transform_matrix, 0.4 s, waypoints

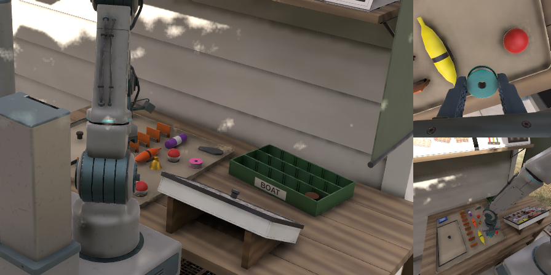R 334 217 85, 0 0 -100, -28 -96 0, 38. Base. Camera -867 -867 895, 76 51 -41, 58 -81 7
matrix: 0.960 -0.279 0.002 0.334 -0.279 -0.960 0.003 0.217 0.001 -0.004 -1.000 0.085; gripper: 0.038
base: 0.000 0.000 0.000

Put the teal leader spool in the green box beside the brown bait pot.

matrix: 0.969 -0.247 -0.005 0.416 -0.247 -0.969 0.003 0.105 -0.006 -0.001 -1.000 0.105; gripper: 0.033
